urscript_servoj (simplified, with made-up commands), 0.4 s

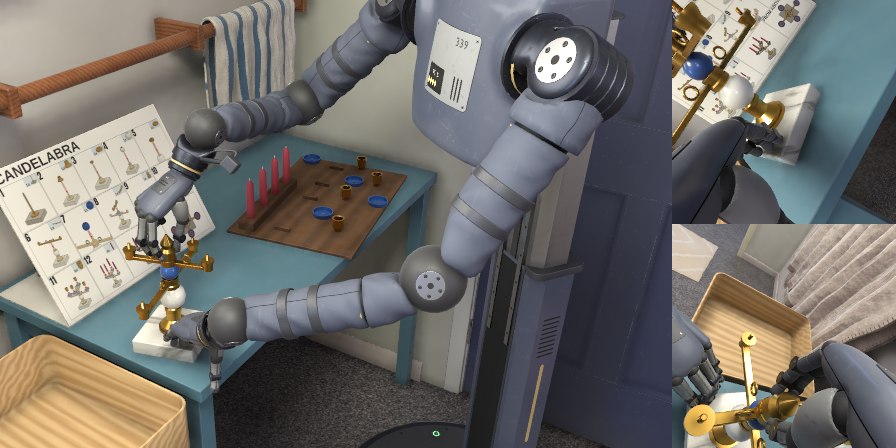R joints 25 37 -36 103 32 -65 20, 547 -186 199, 0 1 -100, 95 32 0, 18, tips 14 29 124, 24 63 125, 6 62 125, -10 43 56, -22 42 51. L joints 31 0 -42 49 67 -46 -77, 527 -67 32, 12 -15 -98, -13 98 -17, 96, tips 15 12 123, 21 -106 124, 4 -107 125, -13 -107 122, -28 -104 102. Torso joints 848. Base. Camera 735 935 882, -36 -79 -49, -91 40 3
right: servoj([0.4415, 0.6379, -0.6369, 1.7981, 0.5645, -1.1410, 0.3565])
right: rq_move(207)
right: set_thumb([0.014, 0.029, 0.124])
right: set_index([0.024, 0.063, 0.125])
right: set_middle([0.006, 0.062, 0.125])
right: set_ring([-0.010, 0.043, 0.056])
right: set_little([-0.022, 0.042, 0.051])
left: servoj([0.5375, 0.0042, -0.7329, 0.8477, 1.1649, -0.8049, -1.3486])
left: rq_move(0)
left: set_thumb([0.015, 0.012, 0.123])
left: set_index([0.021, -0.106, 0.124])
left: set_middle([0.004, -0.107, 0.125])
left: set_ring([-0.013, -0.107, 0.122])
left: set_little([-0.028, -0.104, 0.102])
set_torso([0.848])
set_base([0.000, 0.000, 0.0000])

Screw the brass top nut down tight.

right: servoj([0.4277, 0.5983, -0.6270, 1.8183, 0.4457, -1.2122, 0.4938])
right: rq_move(245)
right: set_thumb([0.019, 0.051, 0.117])
right: set_index([0.022, 0.053, 0.122])
right: set_middle([0.006, 0.052, 0.121])
right: set_ring([-0.010, 0.043, 0.055])
right: set_little([-0.021, 0.041, 0.051])
left: servoj([0.5412, 0.0009, -0.7384, 0.8378, 1.1565, -0.8075, -1.3410])
left: set_middle([0.004, -0.104, 0.126])
